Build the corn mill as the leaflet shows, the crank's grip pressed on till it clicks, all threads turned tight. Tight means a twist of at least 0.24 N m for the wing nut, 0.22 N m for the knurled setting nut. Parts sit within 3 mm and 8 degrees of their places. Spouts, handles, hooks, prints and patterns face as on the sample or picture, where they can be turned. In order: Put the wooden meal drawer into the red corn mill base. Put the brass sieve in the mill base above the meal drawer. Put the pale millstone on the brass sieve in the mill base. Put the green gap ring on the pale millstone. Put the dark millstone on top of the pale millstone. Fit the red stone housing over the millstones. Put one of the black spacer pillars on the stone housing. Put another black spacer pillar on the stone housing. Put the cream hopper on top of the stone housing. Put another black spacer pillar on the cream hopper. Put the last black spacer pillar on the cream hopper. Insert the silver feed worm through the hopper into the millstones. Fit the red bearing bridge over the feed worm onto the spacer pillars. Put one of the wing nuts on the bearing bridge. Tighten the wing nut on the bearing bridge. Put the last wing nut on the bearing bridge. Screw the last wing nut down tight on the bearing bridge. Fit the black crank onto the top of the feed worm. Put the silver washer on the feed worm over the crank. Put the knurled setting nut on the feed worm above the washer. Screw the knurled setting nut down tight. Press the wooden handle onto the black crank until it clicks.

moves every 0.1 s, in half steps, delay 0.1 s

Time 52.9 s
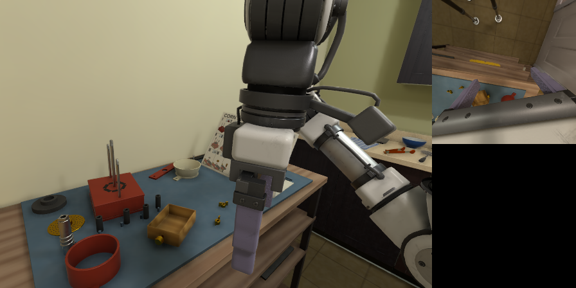C517 R516542303499600499463499407110e553515380

hold
B503501496
B512505487
B525511474
B539516461
B550519450
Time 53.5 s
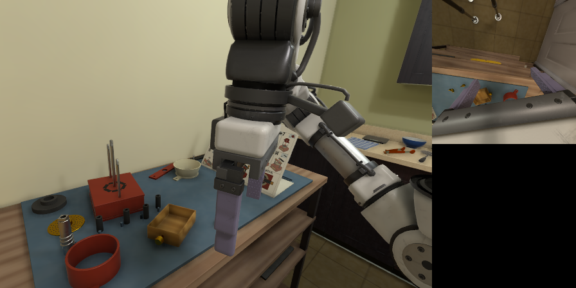C517 R507541311499600500457499410110e549515386

B558521441
B562523436
B563523434
B562523436
B558521441
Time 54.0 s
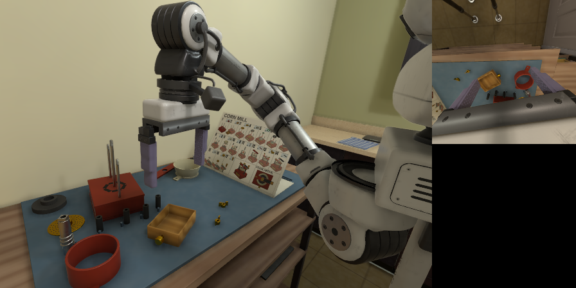C517 R482542345499600500438499421110e539515409

B550519449
B540515459
B528511470
B515506484
hold
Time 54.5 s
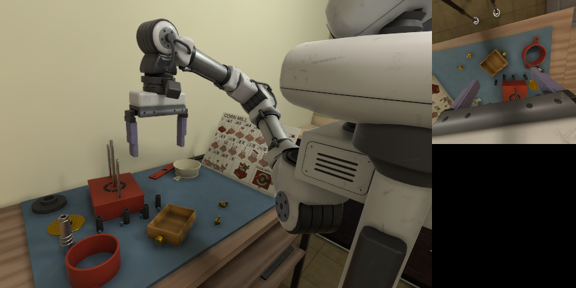C517 R470542369499600499428499430110e535515424

hold
hold
hold
hold
hold
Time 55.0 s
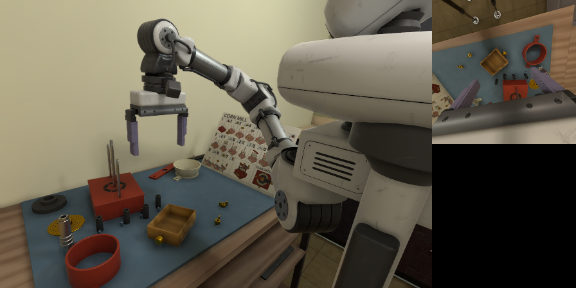C517 R471542368499600500429499430110e535515424

hold
R500494500
R500480500e500482500
R500464500e500464500
R500454500e500452500
R500458500e500456502
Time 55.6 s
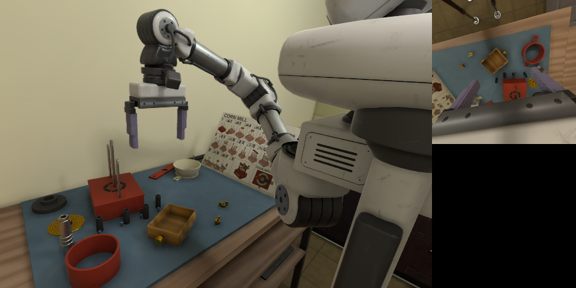C517 R471535368499600500429499430110e535509424

R500470500e500466502
R500486500
hold
hold
hold
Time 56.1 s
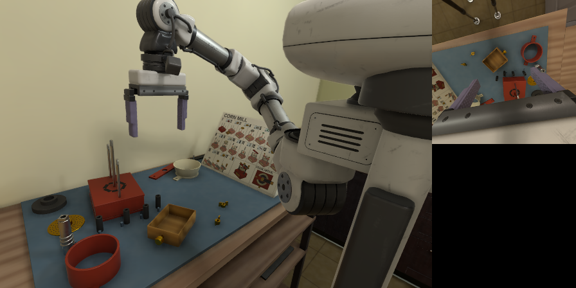C517 R471531368499600500429499430110e535505424

R500520498500506500460
R500544498500516500460
R498570498500528500460
R498586496500538500500
R498604494500550500460e500534518
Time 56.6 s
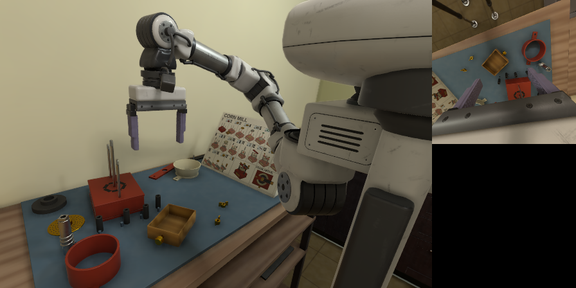C517 R470544368499600500418499443084e537507426

R498614494500560500460e492544520
R496620494500566500466e484558524
R498620494500568500500e488546518
R498620492500568500500e490532512
R498618494500564500500
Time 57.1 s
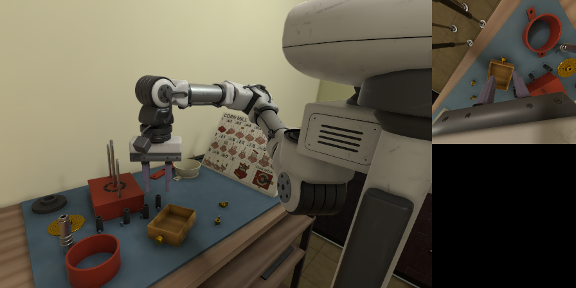C517 R470574366500600500400500496036e534517430

R498608494500554502500
R498592494500542502500
R500568496500528500500
R500548498500518500500
R500526500
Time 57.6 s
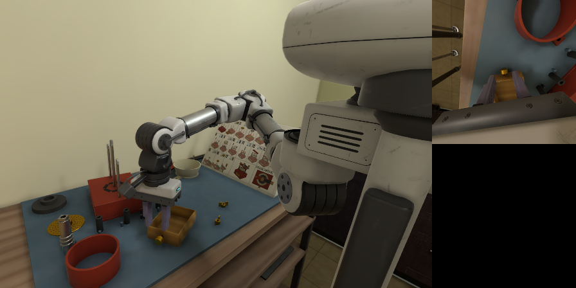C517 R470595365500600500404500529036e530522431

R498510500500504502500
hold
hold
hold
R502516502
R504534502
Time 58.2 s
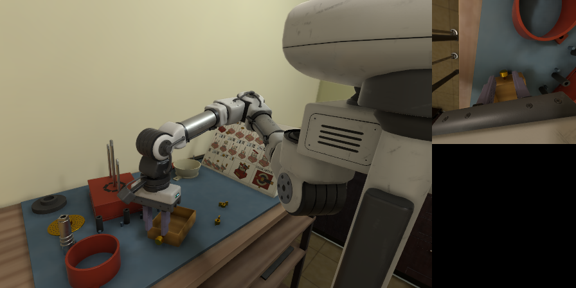C517 R469597365499600500405499531036e530522431

R504550502
R502554500
R500544500
R500528500
hold
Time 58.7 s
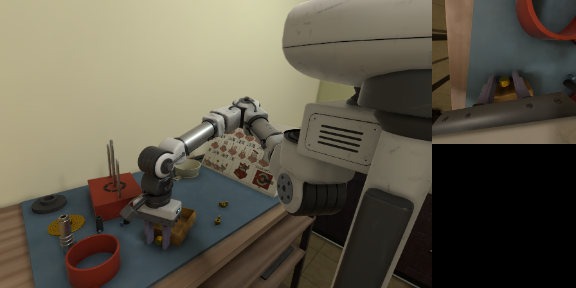C517 R470608366499600500405499531036e528528432

hold
hold
hold
R500500500500500500464
hold
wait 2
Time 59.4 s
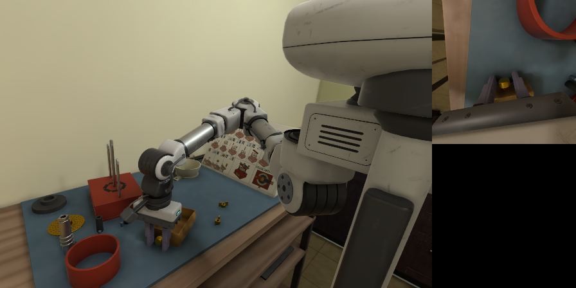C517 R470609366499600500405499531021e528528432

hold
hold
R500498500
R500490500
R500480500
R500472500
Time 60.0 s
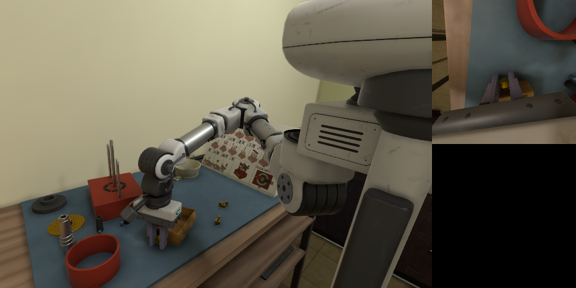C517 R470607366499600499405499531020e529527432

R500468500
R500476500
hold
R500498500
hold
hold
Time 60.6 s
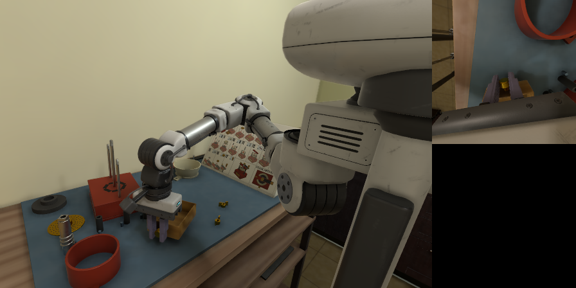C517 R470602366499600500405499531020e530525431

R500492514500510500500
R500482528500524500500
R500472542500540500500
R502468550502552500500
R500464560502566500500e550486504
R500462564500576498500e548506508
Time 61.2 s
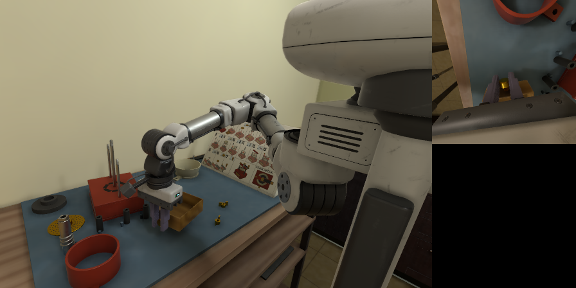C517 R470597374499600500418499558020e539521432

R498462564500580500500e546504506
R500466562502580500500
R500470560502582500500e536484496
R500472558500582498500e532506504
R500476560500582500500e530506502
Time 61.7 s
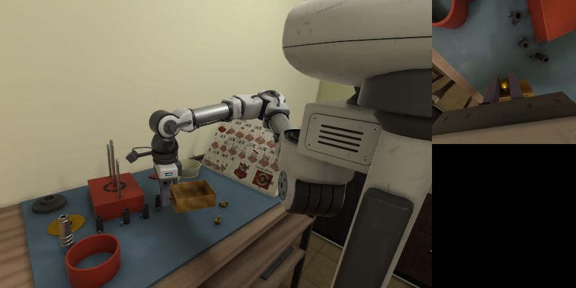C517 R470588390499600500476500597020e550521433

R500480560500582500500
R500482558502582498500e524488496
R500484558502582498500e518512504
R500488558500582498500
R500490558500582500500
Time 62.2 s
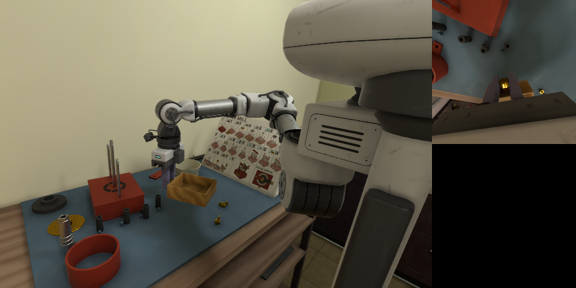C517 R469583405499600500546500589020e556522433

R500492558500582500500
R500494560502582500500e514502500
R500496560500582500500e512520506
R500498560500582500500
R500500562500582498500
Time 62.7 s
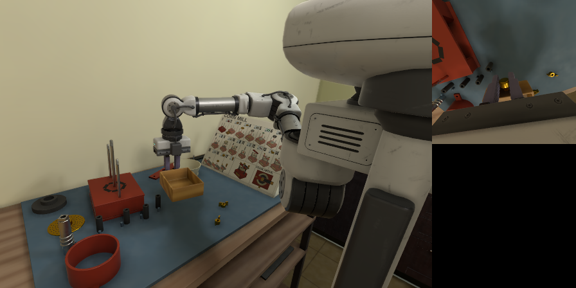C517 R469582420499600500593501536020e559522433

R500498558500576498500
R500500538500548500500
R500500516500520500500
hold
hold
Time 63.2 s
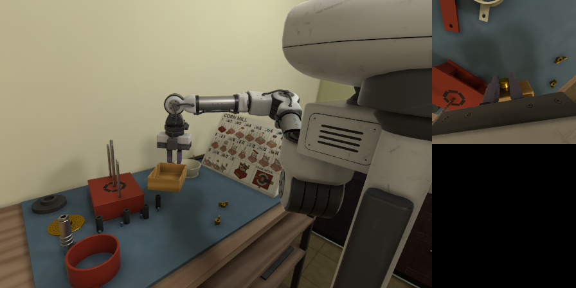C517 R469582430500600500600500493020e559519432

hold
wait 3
R502498500
hold
hold
hold
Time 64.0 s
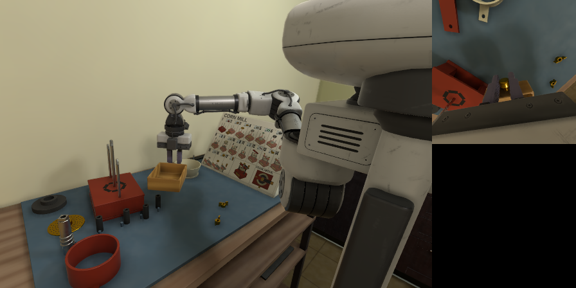C517 R469582430500600500600500494020e559519432

R500500514498512500500
R500500530498524500500
R500502546500538500500
R500502552500550500500
R500506560500564500500
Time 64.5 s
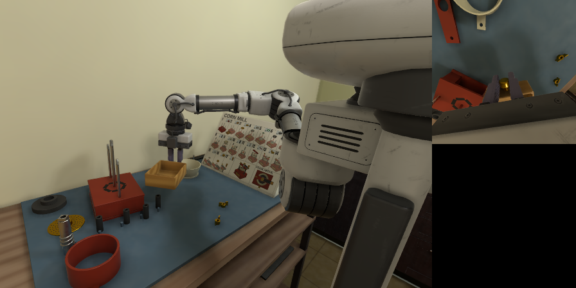C517 R469582437500600500597500475020e559519432

R500512560500574500500
R498534548500578502500
R498556530500574502500
R500572514500554500500e496528510
R500576504500532500500e496536512
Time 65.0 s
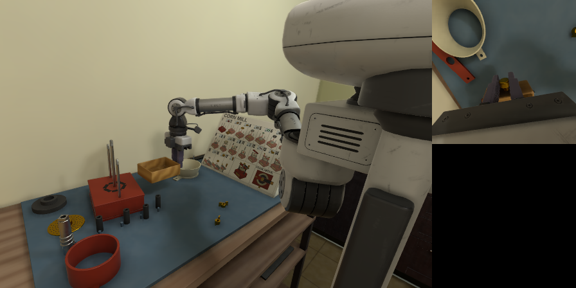C517 R469590448499600500563501422020e557521433

R500566500
R500548498
R500524498
R500510500
hold
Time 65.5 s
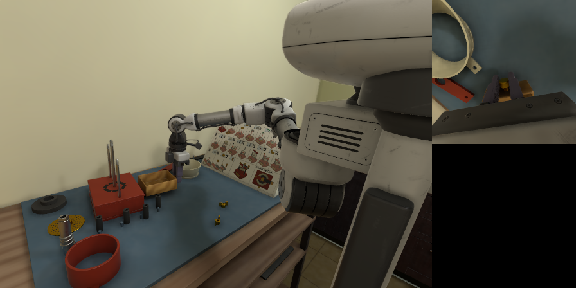C517 R469603448499600500556500417020e557526435

hold
hold
R498500498
R496502496
R492506494
R490506494
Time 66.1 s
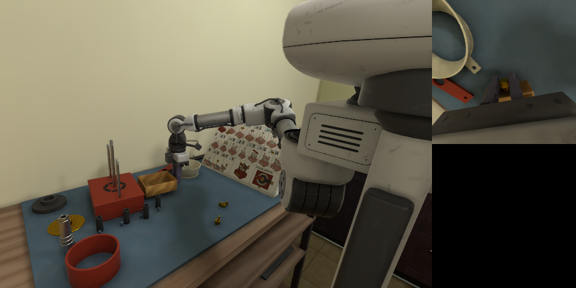C517 R468604448499600500556500417020e556527435

R490506494
R492504494500502502500
R494506494
R496508496
R494506496
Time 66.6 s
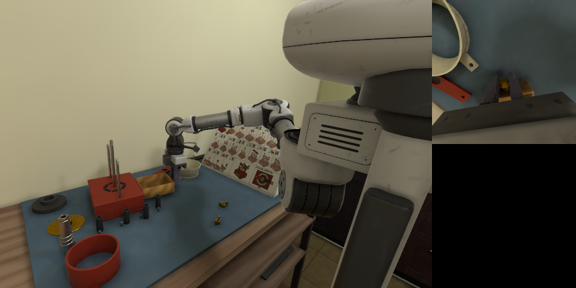C517 R466606446498600500556501417020e554527435

R492502496
R492500494
R492500494
R490500494
R490498494
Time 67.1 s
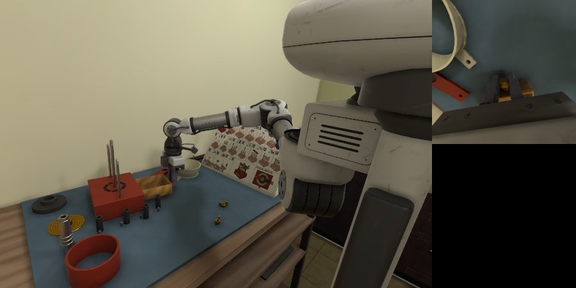C517 R464606445498600500556501417020e553528435

hold
hold
R500500500500500500500
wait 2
R492498494
R484498488
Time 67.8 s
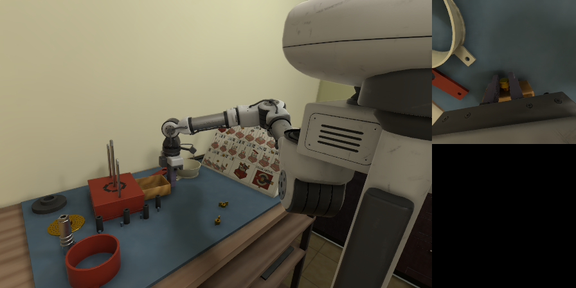C517 R463606444498600500556501417020e551528435

R474498482
R468498480
R460498474
R458500472
R456500470
